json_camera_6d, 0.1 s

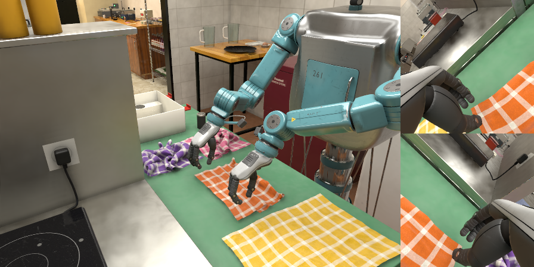R 12 99 1036, 4 90 44, -86 25 -44, 24, tips 16 27 124, 21 66 125, 4 66 125. L 121 175 870, 3 90 44, 86 -25 45, 24, tips 15 -27 124, 21 -66 126, 4 -66 125. Base. Camera 601, -3 -90 -44
{"right": {"position": [0.012, 0.099, 1.036], "rotation": [0.509, 0.360, -0.782, -0.860, 0.250, -0.445], "gripper": 0.024, "thumb": [0.016, 0.027, 0.124], "index": [0.021, 0.066, 0.125], "middle": [0.004, 0.066, 0.125]}, "left": {"position": [0.121, 0.175, 0.870], "rotation": [-0.514, -0.363, 0.777, 0.858, -0.249, 0.450], "gripper": 0.024, "thumb": [0.015, -0.027, 0.124], "index": [0.021, -0.066, 0.126], "middle": [0.004, -0.066, 0.125]}, "base": [0.000, 0.000, 0.000]}

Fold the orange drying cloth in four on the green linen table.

{"right": {"position": [0.010, 0.100, 1.035], "rotation": [0.510, 0.360, -0.781, -0.860, 0.248, -0.446], "gripper": 0.024, "thumb": [0.015, 0.027, 0.124], "index": [0.021, 0.066, 0.125], "middle": [0.004, 0.067, 0.125]}, "left": {"position": [0.119, 0.175, 0.869], "rotation": [-0.513, -0.364, 0.777, 0.858, -0.247, 0.451], "gripper": 0.024, "thumb": [0.015, -0.028, 0.124], "index": [0.021, -0.067, 0.126], "middle": [0.004, -0.067, 0.126]}, "base": [0.000, 0.000, 0.000]}
